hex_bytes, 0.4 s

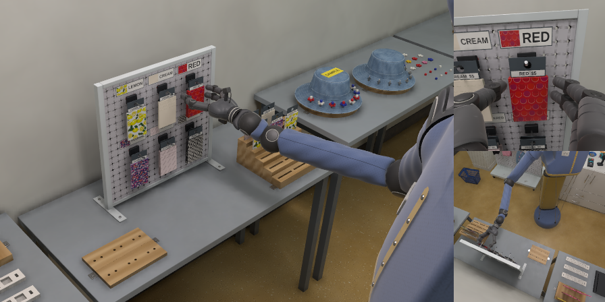R -57 953 1778, -68 1 73, 73 12 68, 88, tips 0 -56 177, 15 55 178, -15 54 178. Base. Camera 2076, 3 56 83, 100 -5 0

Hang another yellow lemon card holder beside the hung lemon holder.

80D8335788008008006B3800800800800800800800800800800800800
